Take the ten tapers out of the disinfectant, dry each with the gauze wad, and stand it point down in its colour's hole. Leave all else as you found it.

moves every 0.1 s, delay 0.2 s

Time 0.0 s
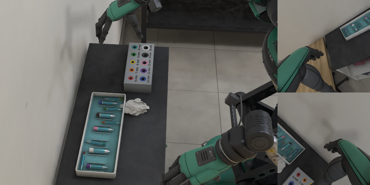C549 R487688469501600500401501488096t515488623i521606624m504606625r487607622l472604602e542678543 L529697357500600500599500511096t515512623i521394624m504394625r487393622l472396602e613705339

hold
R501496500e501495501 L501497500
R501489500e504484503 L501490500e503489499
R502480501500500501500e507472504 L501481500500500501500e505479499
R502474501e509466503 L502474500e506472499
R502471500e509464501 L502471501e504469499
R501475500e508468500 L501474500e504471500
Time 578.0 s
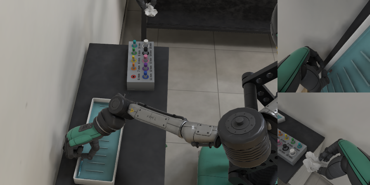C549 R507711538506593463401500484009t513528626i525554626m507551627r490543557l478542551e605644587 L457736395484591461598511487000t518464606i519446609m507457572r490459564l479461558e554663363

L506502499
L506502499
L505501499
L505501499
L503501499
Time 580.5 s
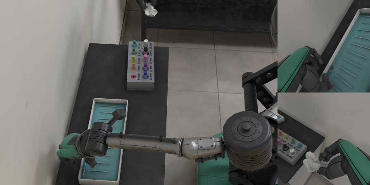C549 R507711538506593463401500484009t513528626i525554626m507551627r490543557l478542551e605644587 L460735394505600497582494443015t517475607i517431607m507457574r490460566l478461560e555664361

L500507502500501500500
L500511502500502500500
L500512503500503501500
L500512503
L500509502500502500500
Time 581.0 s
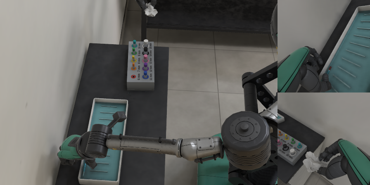C549 R507711538506593463401500484009t513528626i525554626m507551627r490543557l478542551e605644587 L460738394505600497581494441015t517475607i517431607m507457574r490460566l478461560e555665362

L500506500
L500504500
L500502500
L500501500
hold
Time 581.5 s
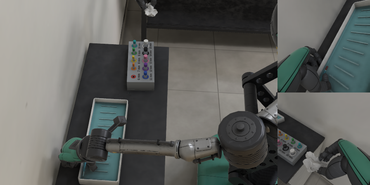C549 R507711538506593463401500484009t513528626i525554626m507551627r490543557l478542551e605644587 L460742395504600497579494439015t517475607i517431607m507457574r490460566l478461560e554667364

hold
hold
Lt500497500i500502500
Lt500495500i500505500
hold
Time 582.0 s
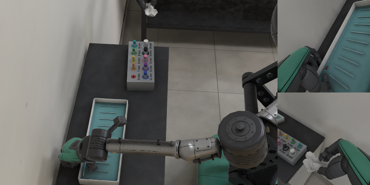C549 R507711538506593463401500484009t513528626i525554626m507551627r490543557l478542551e605644587 L460742395504600497579495439015t517474606i517431607m507457574r490460566l478461560e554668364

Li500504500
hold
Lt500498500i500502500
Lt500501500l501500499
Lt501498499i501504499m500500498r500500498l501500498
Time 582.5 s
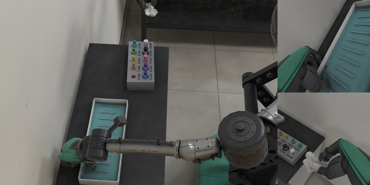C549 R507711538506593463401500484009t513528626i525554626m507551627r490543557l478542551e605644587 L460742395504600497579494439008t517470606i518437608m507457574r490460566l478461560e554668364

Lt501497498i501504498m500500497r500500497l501500497
Li501504499m500500497
Lt499499500i499498501m499500502r500500502l500500502
L499499500r500500502l500500502
Lt499499501i499497501
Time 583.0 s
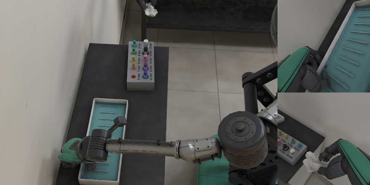C549 R507711538506593463401500484009t513528626i525554626m507551627r490543557l478542551e605644587 L460742395504600497579494439004t518468605i519442606m507457571r491460563l479461557e554668364

L498500499m500500501r499500501
Lt499499501
Lr500500501
hold
Lt498499500
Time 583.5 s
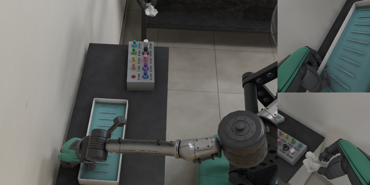C549 R507711538506593463401500484009t513528626i525554626m507551627r490543557l478542551e605644587 L460742395504600497579495439006t518468607i518438608m506457574r490460566l479461559e554668364

hold
L499501500499500501500
L499501500495500504500
L499501499491501507500
L500500499489501509500t498498499
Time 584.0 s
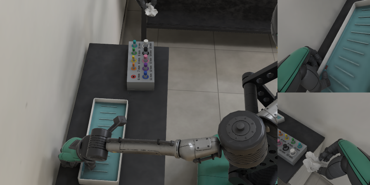C549 R507711538506593463401500484009t513528626i525554626m507551627r490543557l478542551e605644587 L460742395503600496579495439006t518469607i518438608m506457574r490460566l479461559e554668364

L500500499489500509500
L500500500489500510500
L500499501489501512500
L501499501490501513500
L501498500492500513500t497498499
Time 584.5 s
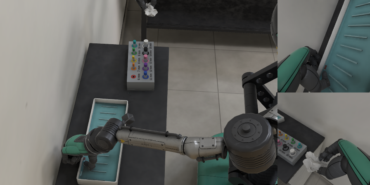C549 R507711538506593463401500484009t513528626i525554626m507551627r490543557l478542551e605644587 L459741394487596477580496440007t518469607i518438608m506456575r490460566l479461559e556664360

L500498500495500511500
L500497500497500510500t497497499m500501498
L500496500499500507500t497497498
L500496500500501505500t498496498
hold
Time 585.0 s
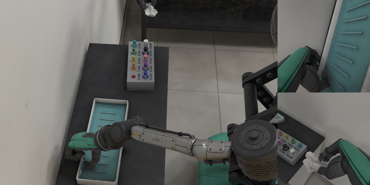C549 R507711538506593463401500484009t513528626i525554626m507551627r490543557l478542551e605644587 L458740394468589468579506440007t517469607i518438608m506456574r490460566l479461559e560665356

Lm500500501
Lt501499499
hold
Lt501500500
hold
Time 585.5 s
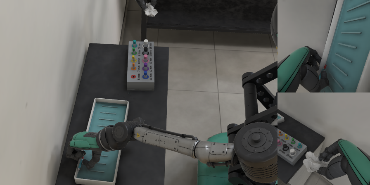C549 R507711538506593463401500484009t513528626i525554626m507551627r490543557l478542551e605644587 L458739394466588468579509439004t516466605i518438608m506457574r490460566l479461559e561666355

Lt501502501
hold
hold
hold
hold
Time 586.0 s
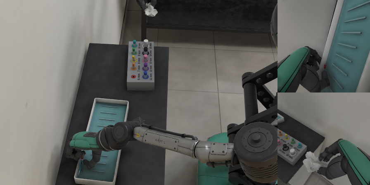C549 R507711538506593463401500484009t513528626i525554626m507551627r490543557l478542551e605644587 L458739394466588468579509439005t517468606i518438608m506457574r490460566l479461559e561666355

L500498500501500501500
L500497500501499502500
L500497499501499502500
L500498500500500502500
L500498500500500502500
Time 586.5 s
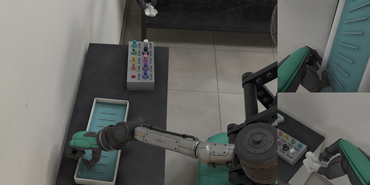C549 R507711538506593463401500484009t513528626i525554626m507551627r490543557l478542551e605644587 L458738394464588469579511440006t517468606i518438608m506457574r490460566l479461559e562666355

L500498500500500503500
L500498500
L500498500500500502500
L500498500500500503500
L500498500
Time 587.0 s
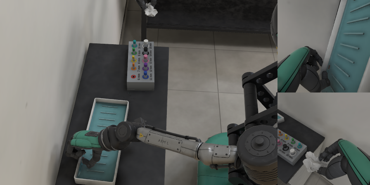C549 R507711538506593463401500484009t513528626i525554626m507551627r490543557l478542551e605644587 L458737394461587469578514439006t517468606i518438608m506457574r490460566l479461559e563666354

L500497500501500502500
L500497500501500502500
L501499500500500502500
L500500500
hold
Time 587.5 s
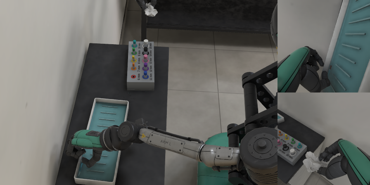C549 R507711538506593463401500484009t513528626i525554626m507551627r490543557l478542551e605644587 L457736394457585470578517440006t517468606i518438608m506457574r490460566l479461559e564667353

hold
L500501500500500498500
L501502500500500497500e495493502
L501503500500501495500e494492502
L501503500500501495500
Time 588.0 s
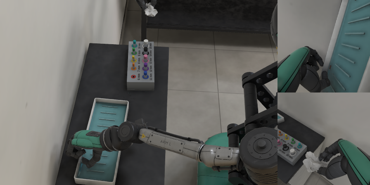C549 R507711538506593463401500484009t513528626i525554626m507551627r490543557l478542551e605644587 L457737394458586469578516440006t517468606i518438608m506457574r490460566l479461559e564667353

L502504500500500495500
L502501500
L503501500500500498500
L504501500
L504500499
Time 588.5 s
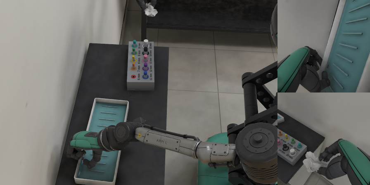C549 R507711538506593463401500484009t513528626i525554626m507551627r490543557l478542551e605644587 L458738394464588469579511439006t517468606i518438608m506457574r490460566l479461559e562665354

L504500499
L505500499
L505500499
L505500500
L504500500i501504498
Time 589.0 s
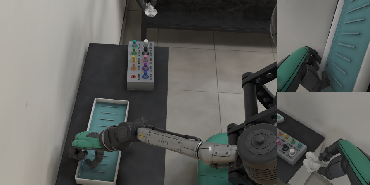C549 R507711538506593463401500484009t513528626i525554626m507551627r490543557l478542551e605644587 L460738394465588470579510439007t517468606i517436609m506457574r490460566l479461559e563664353

hold
hold
Li501504498
hold
hold
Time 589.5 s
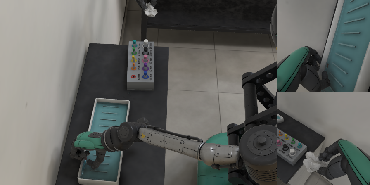C549 R507711538506593463401500484009t513528626i525554626m507551627r490543557l478542551e605644587 L461738394465589469579510439006t518468606i518437608m506457574r490460566l479461559e563664353

L500498500t500502500i500501499
L500496500t500506500i499495499
L500494500i498493500
L500493500i499494501
L500492500501500499500
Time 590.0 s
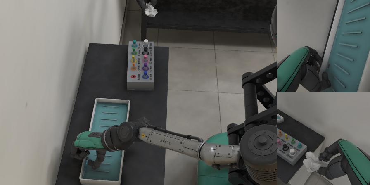C549 R507711538506593463401500484009t513528626i525554626m507551627r490543557l478542551e605644587 L461738394465589469579510439010t518472606i518436606m506457574r490460566l479461559e563664353

L499492500503501496500
L498494500506502490500
L497496501510503484500
L496498501512503482500e488500512
L496499502513503481500e487511516
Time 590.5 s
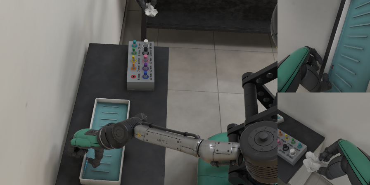C549 R507711538506593463401500484009t513528626i525554626m507551627r490543557l478542551e605644587 L461735394473593475578506438015t518474606i517432607m506457574r490460566l479461559e562661353

L498501502514504479500e483514523
L499500503511504484500
L499499503506502492500
hold
hold
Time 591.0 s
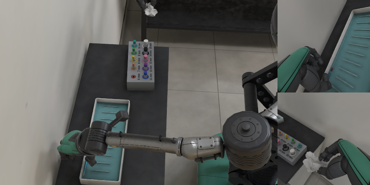C549 R507711538506593463401500484009t513528626i525554626m507551627r490543557l478542551e605644587 L460735396503600495575495434015t518474606i517432607m506457574r490460566l479461559e555664361

hold
L501503499500499500500
L501507499500498500500
L501511498500498500500
L501512499500497500500
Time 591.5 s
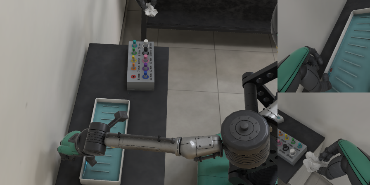C549 R507711538506593463401500484009t513528626i525554626m507551627r490543557l478542551e605644587 L461736396504600496575495435015t518474606i517432607m506457574r490460566l479461559e554665362

L501510499
L501509499500498501500
L501506499
L500504500
L500502500
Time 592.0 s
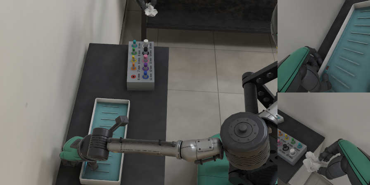C549 R507711538506593463401500484009t513528626i525554626m507551627r490543557l478542551e605644587 L461741395503600496578495438015t518474606i517432607m506457574r490460566l479461559e555667363

hold
hold
Lt499501500
hold
L500500500
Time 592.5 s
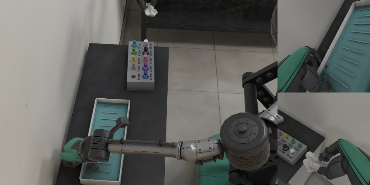C549 R507711538506593463401500484009t513528626i525554626m507551627r490543557l478542551e605644587 L461742395503600496578495438015t518474606i517432607m506457574r490460566l479461559e555667363

hold
hold
L500501500
hold
L500501500
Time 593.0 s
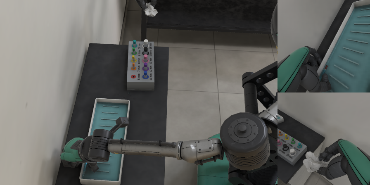C549 R507711538506593463401500484009t513528626i525554626m507551627r490543557l478542551e605644587 L461742395503600496578495438016t517475606i517432607m506457574r490460566l479461559e555667363

L500500500t500500501
hold
hold
hold
hold
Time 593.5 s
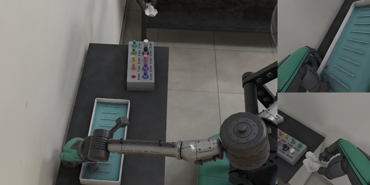C549 R507711538506593463401500484009t513528626i525554626m507551627r490543557l478542551e605644587 L461742395503600496578495438016t517475607i517432607m506457574r490460566l479461559e555667363

hold
Lt501495500i501505500
L501500499
Li500505500
L500500500t500497500
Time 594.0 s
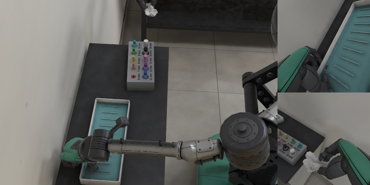C549 R507711538506593463401500484009t513528626i525554626m507551627r490543557l478542551e605644587 L461742395503600496578495438013t517474607i518434608m506457574r490460566l479461559e555667363

hold
Lt500498500i500501500
Lt500500499i500503499m500500499r500500499
Lt500498498i501505498m500500497r500500497l500500498
Lt500497498i501505498m500500497
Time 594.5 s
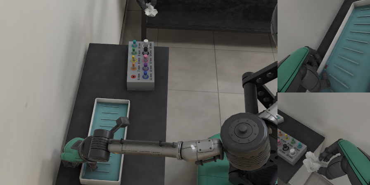C549 R507711538506593463401500484009t513528626i525554626m507551627r490543557l478542551e605644587 L461742395503600496578495438007t517470607i518438608m506457574r490460566l479461559e555667363

Lt500499501i500498501m500500501r500500501l500500501
L499499499t500499500
Lt499499501m500500503
L499500499
L499500499t499499500
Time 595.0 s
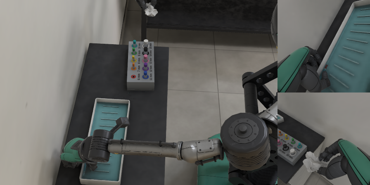C549 R507711538506593463401500484009t513528626i525554626m507551627r490543557l478542551e605644587 L461742395503600496578495438006t518469606i518438608m506457574r490460566l479461559e555667363

hold
hold
L499500499496500503500
L499500499491500507500t498499500
L499499499489500509500
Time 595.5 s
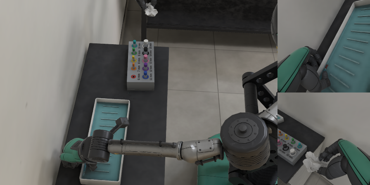C549 R507711538506593463401500484009t513528626i525554626m507551627r490543557l478542551e605644587 L461742395503600496578495438006t518469607i518438608m506457575r490460566l479461560e555667363

L499499500489501510500
L500499500489501511500m500500499
L500499501489501512500t499498499m500500499
L501499500491500513500
L501498501493500514500
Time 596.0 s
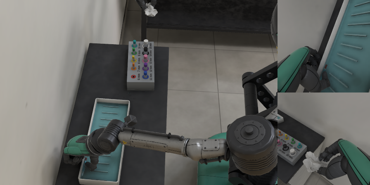C549 R507711538506593463401500484009t513528626i525554626m507551627r490543557l478542551e605644587 L460741394486596477578497438007t518469607i518438608m506456575r490460566l479461560e557664359

L501497500495500513500t499497498
L500496500498500511500m500501498
L500497500500500507500t498496498
Lm500501499
hold
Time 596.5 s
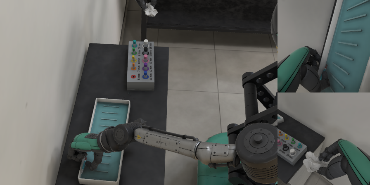C549 R507711538506593463401500484009t513528626i525554626m507551627r490543557l478542551e605644587 L459740394466589469578508438007t517469606i518438608m506456574r490460566l479461560e562665355

Lm500500501
Lt501500500i500501500
L500500500499500500500t501502501i500505500
hold
L501500499499501500500i501505500
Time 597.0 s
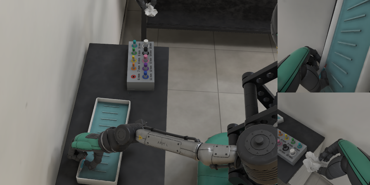C549 R507711538506593463401500484009t513528626i525554626m507551627r490543557l478542551e605644587 L459739394465588469578509438004t517467606i518438608m506457574r490460566l479461560e563666354

L501500499t500499500i500501499
Lt500498500i500501499m500500499r500500499l500500499
Lm500500498r500500498l500500498
L500499500
Lm500500498
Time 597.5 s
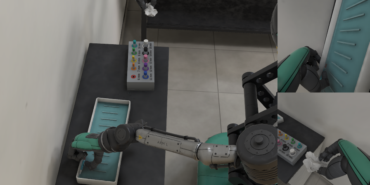C549 R507711538506593463401500484009t513528626i525554626m507551627r490543557l478542551e605644587 L459740394465588469577509437004t517468607i518441608m506457574r490460565l479461559e563666354

Lr500500499
hold
Lt500498499
hold
hold
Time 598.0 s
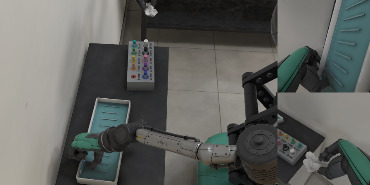C549 R507711538506593463401500484009t513528626i525554626m507551627r490543557l478542551e605644587 L459739394465588469577509437004t517467607i518440608m506457571r490460564l478461558e563666354

hold
hold
hold
hold
hold
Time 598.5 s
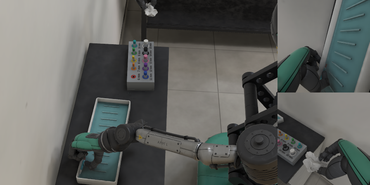C549 R507711538506593463401500484009t513528626i525554626m507551627r490543557l478542551e605644587 L459739394465588469577509437004t517467607i518440608m506457571r490460564l478461558e563666354

hold
hold
hold
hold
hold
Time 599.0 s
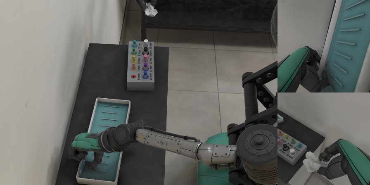C549 R507711538506593463401500484009t513528626i525554626m507551627r490543557l478542551e605644587 L459739394465588469577509437004t517467607i518440608m506457571r490460564l478461558e563666354

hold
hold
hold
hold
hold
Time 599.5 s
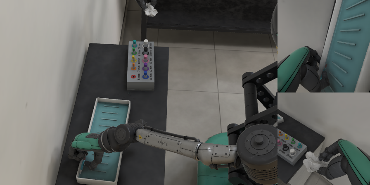C549 R507711538506593463401500484009t513528626i525554626m507551627r490543557l478542551e605644587 L459739394465588469577509437004t517467607i518440608m506457571r490460564l478461558e563666354

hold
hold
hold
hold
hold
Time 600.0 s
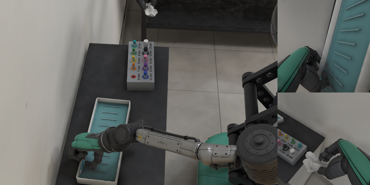C549 R507711538506593463401500484009t513528626i525554626m507551627r490543557l478542551e605644587 L459739394465588469577509437004t517467607i518440608m506457571r490460564l478461558e563666354

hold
L501498500500499501500
L501497500
L501497500
L500498500500500501500
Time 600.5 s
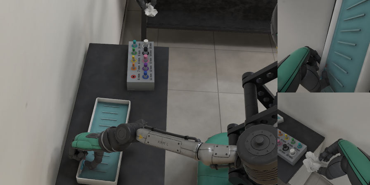C549 R507711538506593463401500484009t513528626i525554626m507551627r490543557l478542551e605644587 L459739394464588468578509438004t517467607i518440609m506457571r490460564l478461558e563666354

L500498500
L500498500
L500498500
L501498500500500501500i500502499
L501497500
